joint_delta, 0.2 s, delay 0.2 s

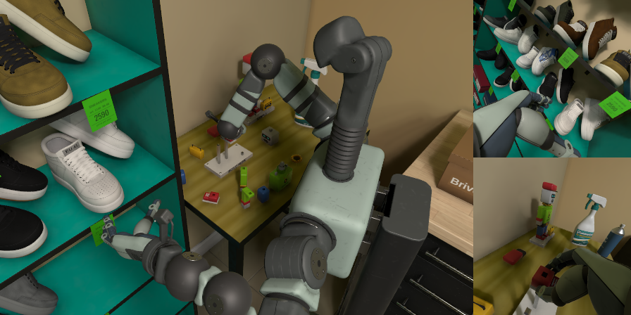R joints 133 2 16 117 61 -3 118, 483 -334 137, 53 -19 -83, -33 -94 0, 26, tips 13 19 104, 20 58 106, 5 58 105, -8 36 47. L joints 147 104 100 139 72 -13 41, 375 305 436, 55 -82 -12, -77 -56 30, 81, tips 13 10 103, 18 -89 104, 3 -89 105, -11 -90 102. Torso joints 818. Base. Camera 8 647 986, 31 -68 -66, -91 -42 1

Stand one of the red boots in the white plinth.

R484496499490501498508485t502517496i499491498m500492497r500500500 B500500500
